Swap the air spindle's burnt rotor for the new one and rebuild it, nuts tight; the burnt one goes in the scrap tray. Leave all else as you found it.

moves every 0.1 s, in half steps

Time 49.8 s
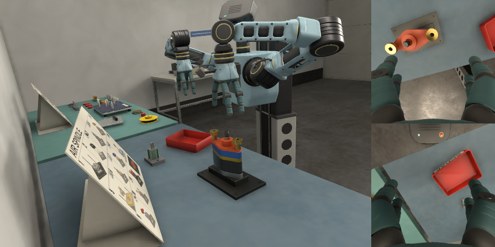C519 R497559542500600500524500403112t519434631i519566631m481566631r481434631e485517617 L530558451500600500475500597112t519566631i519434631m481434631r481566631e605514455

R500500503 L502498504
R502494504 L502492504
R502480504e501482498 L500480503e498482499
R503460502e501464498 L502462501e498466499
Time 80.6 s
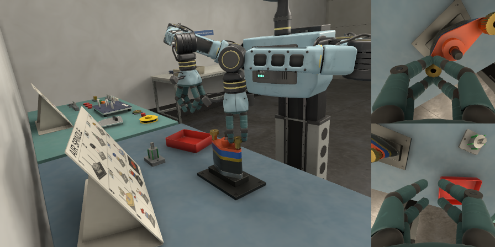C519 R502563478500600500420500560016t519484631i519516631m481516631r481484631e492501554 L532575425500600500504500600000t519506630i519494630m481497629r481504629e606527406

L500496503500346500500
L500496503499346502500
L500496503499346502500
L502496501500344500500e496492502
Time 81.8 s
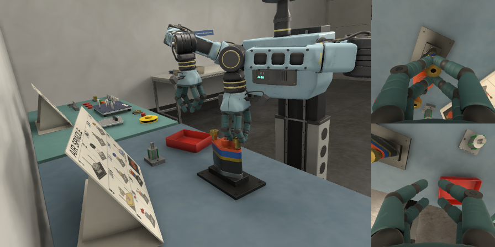C519 R501563478500600500420500560016t519484631i519516631m481516631r481484631e492501554 L532575425500600500453500412000t519506630i519493631m481496630r481504629e606526406

L502496501500346500500e493490502
L502496501500346500500
L502496501500346500500
L502496501500344500500
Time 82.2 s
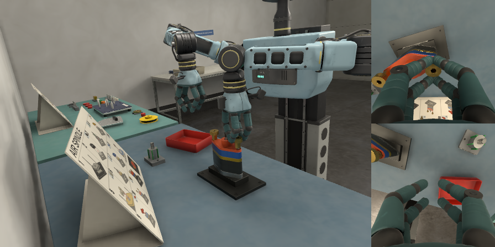C519 R501563478500600500420500560016t519484631i519516631m481516631r481484631e492501554 L532575425500600500539500408000t519506630i519493631m481496630r481504629e606524406

L502496501500372500500t499491496i500516492m500513493r500487493
Lt499498498i500507496m500504497r500497497
L503498502500492500500t499506501i500496500m500493501r500507501
L503498502500560500500t499508501i500492501m500489502r500511502
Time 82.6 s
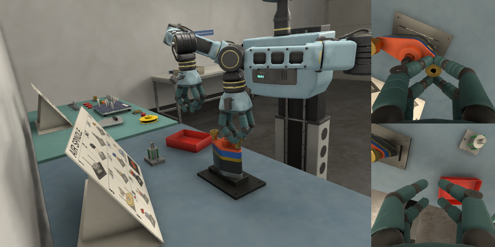C519 R501563478500600500420500560016t519484631i519516631m481516631r481484631e492501554 L532575425500600500580500440000t519508630i519493630m481495629r481505629e606524406

L504494501500608500500t499514501i500486501m500483502r500517502
L504490501500634500500t500517500i500482500m500480501r500520501
L502484501500642500500t500511500i500489500m500488500r500513500
L502476501500644500500t500503500i500496500m500496500r500505500
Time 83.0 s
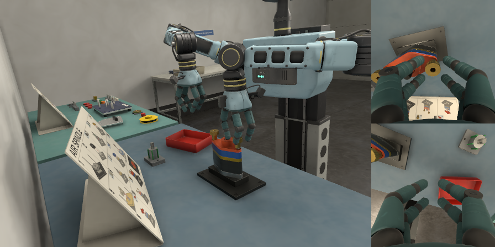C519 R501563478500600500420500560016t519484631i519516631m481516631r481484631e492501554 L532573425500600500524500403032t519525631i519477631m481476631r481524631e606525406

L500474503500644500500r500499500e499488502
L502476501500644500500t500498500i500501500
L502482501500644500500
L502490501500644500500
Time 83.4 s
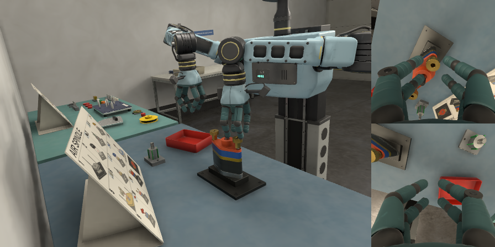C519 R501563478500600500420500560016t519484631i519516631m481516631r481484631e492501554 L532570425500600500453500412031t518524631i519477631m481477631r481524631e606523406

L502496501500644500500
L502498501500644500500
L502498501500644500500
L502498501500644500500
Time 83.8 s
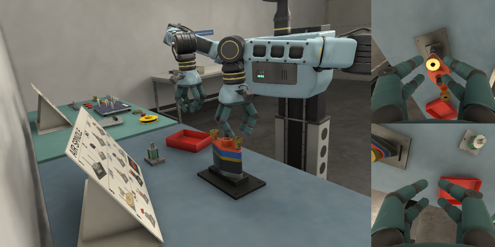C519 R501563478500600500420500560016t519484631i519516631m481516631r481484631e492501554 L532569425500600500401500486031t518523631i519477631m481477631r481523631e606524406

L502500501500644500500
L502500501502644501500
L502500501502644501500
L502500501502644501500
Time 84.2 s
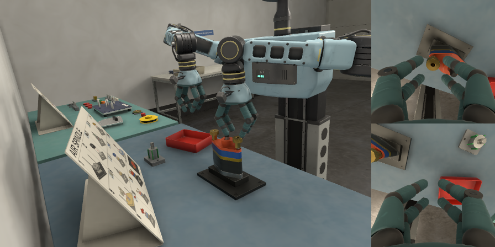C519 R501563478500600500420500560016t519484631i519516631m481516631r481484631e492501554 L532569425500600500423500564031t518523631i519477631m481477631r481523631e605525406

L503500502500644500500e503498500
L503500502500644500500
L504498501500644500500
L506498499502644501500
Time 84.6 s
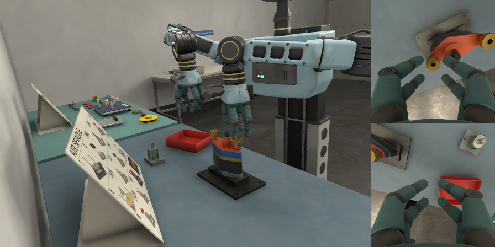C519 R501563478500600500420500560016t519484631i519516631m481516631r481484631e492501554 L532569425501600500496500600031t518523631i519477631m481477631r481523631e606525406

L508500496502644501500
L509500492500646500500
L508500486500646500500
L503500482500644500500
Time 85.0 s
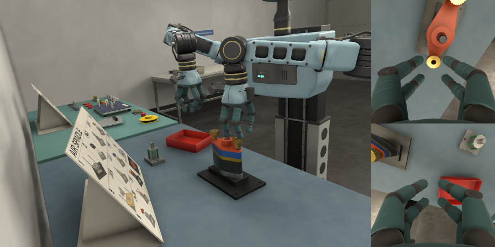C519 R501563478500600500420500560016t519484631i519516631m481516631r481484631e492501554 L533569423500600500572500569031t518523631i519477631m481477631r481523631e607526405

L497502480500634500500
L493508485500616500500
L493516490500586500500
L496522495500550500500
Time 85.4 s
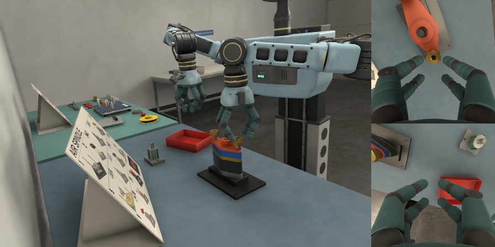C519 R501563478500600500420500560016t519484631i519516631m481516631r481484631e492501554 L532571420500600500600500507031t518523631i519477631m481477631r481523631e607527406

L498524499
L502524501
L502518501
hold
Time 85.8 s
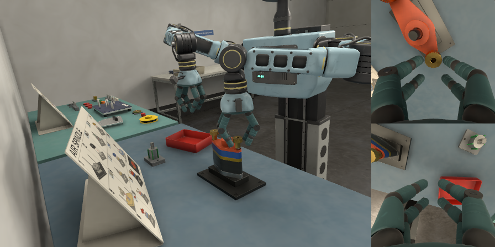C519 R501563478500600500420500560016t519484631i519516631m481516631r481484631e492501554 L532575420500600500600500498031t518523631i519477631m481477631r481523631e607529405

hold
hold
hold
Lt500495500i500506500m500505500r500495500
hold
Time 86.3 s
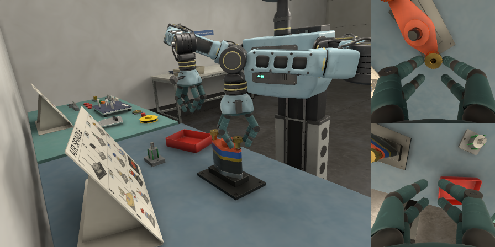C519 R501563478500600500420500560016t519484631i519516631m481516631r481484631e492501554 L532575420500600500600500498026t518521631i519479631m481479631r481521631e607529405

Lt500495500m500505500r500495500
Lt500499499i500502499m500502499r500499499
Lt500495498i500509497m500507498r500494498
Lt500491496i500515494m500512495r500488495
Lt500489496i500518493m500514494r500486494
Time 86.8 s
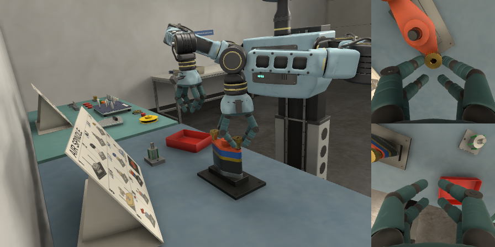C519 R501563478500600500420500560016t519484631i519516631m481516631r481484631e492501554 L532575420500600500600500498023t518520631i519481631m481487629r481514629e607529405

Lm500510496r500490496
L506498505500474500500t500489497
L514498505500430500500
L520496507500388500500e515494496
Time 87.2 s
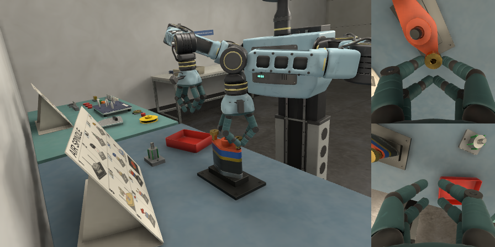C519 R501563478500600500420500560016t519484631i519516631m481516631r481484631e492501554 L533575420500600500599500512023t518520631i519481631m481494627r481507626e607529405

L522496511500366500500
L521496515500356500500
L517496520500354500500
L513496522500354500500
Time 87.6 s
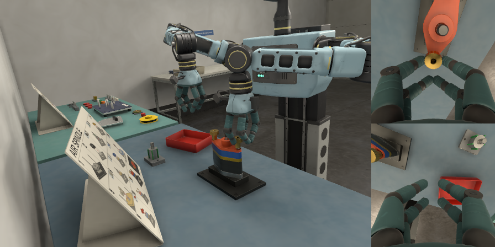C519 R501563478500600500420500560016t519484631i519516631m481516631r481484631e492500554 L536575421500600500569500573023t518519631i519481631m481494627r481507626e610529404

L508496523500354500500
L504496525500352500500
Re501502498 L498496526500352500500e490492503
L492496524500352500500
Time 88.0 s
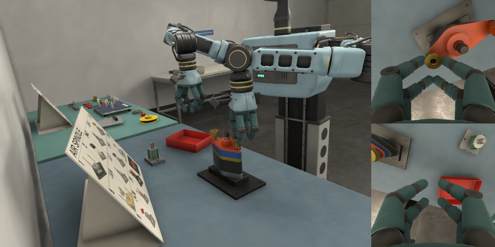C519 R501563478500600500420500560016t519484631i519516631m481516631r481484631e492500554 L537575426500600500480500598023t518519631i519481631m481494627r481507626e610529404

L489496522499354502500
L484494518499354502500
L482494514500352500500
L483486510500378500500
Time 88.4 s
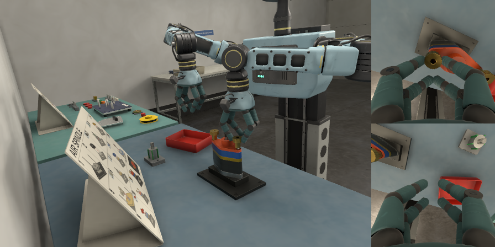C519 R501563478500600500420500560016t519484631i519516631m481516631r481484631e492500554 L534575429500600500413500550023t518519631i519481631m481494627r481507626e607528405

L489474504500422500500
L496464505
L500456503
L503462502
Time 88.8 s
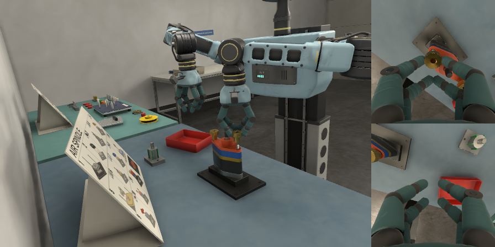C519 R501563478500600500420500560016t519484631i519516631m481516631r481484631e492500554 L533570429500600500402500518023t518519631i519481631m481494627r481507626e605526406

L502476501
hold
L502496501
hold
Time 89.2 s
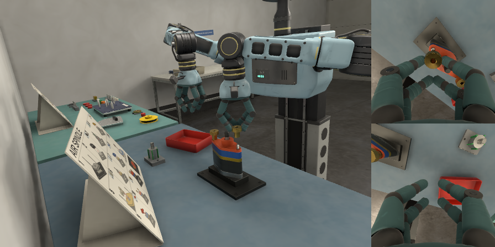C519 R501563478500600500420500560016t519484631i519516631m481516631r481484631e492500554 L533567429500600501402500518023t518519631i519481631m481494627r481507626e605525406

hold
L513498489
L526498475
L548498451
L565502431
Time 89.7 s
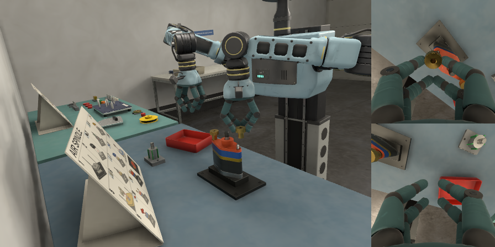C519 R501563478500600500420500560016t519484631i519516631m481516631r481484631e492500554 L536567426500600500402500518023t518519631i519481631m481494627r481507626e609525405

L578514418
L580532415
L569562429498500499500
L554590448
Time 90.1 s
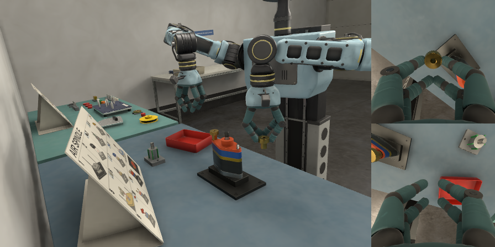C519 R502563478500600500420500560016t519484631i519516631m481516631r481484631e492500554 L549572412500600501402499518023t518519631i519481631m481494627r481507626e624528402

L533610469e538534498
L516620485e517534500
L508620496e506536502
L504612501e498538503
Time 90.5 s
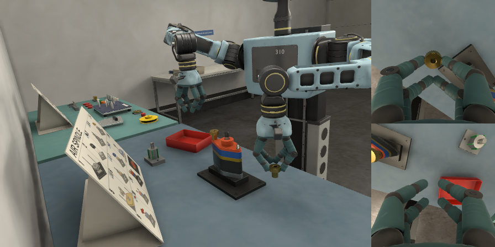C519 R501563478500600500420500560016t519484631i519516631m481516631r481484631e492500554 L553592407501600500402500518023t518519631i519481631m481494627r481507626e629534402

L502590504e493526502
L500566503e493522502
L499542504e494512501
L500530503t500492497i500513495m500502499r500498499e496514502
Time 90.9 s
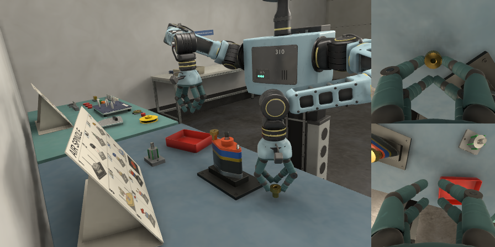C519 R501563478500600500420500560016t519484631i519516631m481516631r481484631e492500554 L553604407501600500402501518023t518519631i519481631m481494627r481507626e628538402

L500518503t500497499i500505499m500501500r500499500e499510502
Lt500501500i500499500m500499500r500501500e497502500
Lt500503500i500497500m500497500r500503500
Lt500505500i500495500m500495500r500505500
